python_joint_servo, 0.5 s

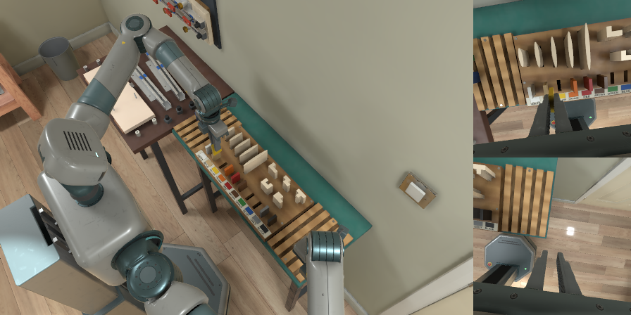R joints 94 82 -81 130 -81 99 -131, 407 -433 167, 0 0 -100, -1 -100 0, 21. L joints 104 35 -104 126 -84 79 -92, 473 131 112, 0 0 -100, 0 -100 0, 9. Torso joints 721. Base. Camera 144 -550 1200, 28 46 -84, 80 -60 -6
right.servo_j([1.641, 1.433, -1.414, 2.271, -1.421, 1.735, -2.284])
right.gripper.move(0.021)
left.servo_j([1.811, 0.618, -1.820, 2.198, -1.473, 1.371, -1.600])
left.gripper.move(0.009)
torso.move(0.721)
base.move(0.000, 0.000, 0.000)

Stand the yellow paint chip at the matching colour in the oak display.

right.servo_j([1.641, 1.434, -1.414, 2.271, -1.420, 1.734, -2.284])
left.servo_j([1.727, 0.552, -1.849, 2.171, -1.572, 1.331, -1.545])
left.gripper.move(0.000)
